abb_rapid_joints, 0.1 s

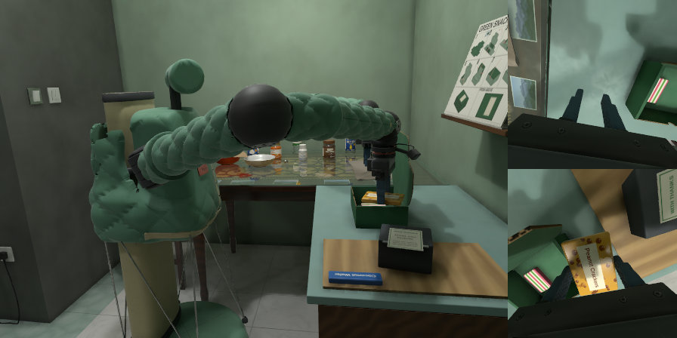R joints 114 41 -112 106 105 -79 79, 762 -160 126, 2 1 -100, -32 -95 -2, 74. L joints 111 51 -106 106 103 -86 54, 756 257 136, 0 -1 -100, 0 -100 1, 34. Torso joints 460. Base. Camera 601 -1214 463, -21 95 -23, 98 20 -6
T_ROB_R: MoveAbsJ [114.3,41.2,-111.6,105.9,104.8,-79.1,78.6], vmax, fine, tool0;
T_ROB_R: g_MoveTo 74.3;
T_ROB_L: MoveAbsJ [111.2,50.6,-106.4,106.5,102.7,-85.9,53.6], vmax, fine, tool0;
T_ROB_L: g_MoveTo 34.2;
Set_torso [460.1];
Set_base [0.0,0.0,0.0];

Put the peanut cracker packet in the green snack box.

T_ROB_R: MoveAbsJ [113.0,36.3,-110.2,104.1,105.6,-78.9,73.6], vmax, fine, tool0;
T_ROB_R: g_MoveTo 70.4;
T_ROB_L: MoveAbsJ [111.3,50.6,-106.4,106.5,102.8,-85.9,53.6], vmax, fine, tool0;
Set_torso [459.1];
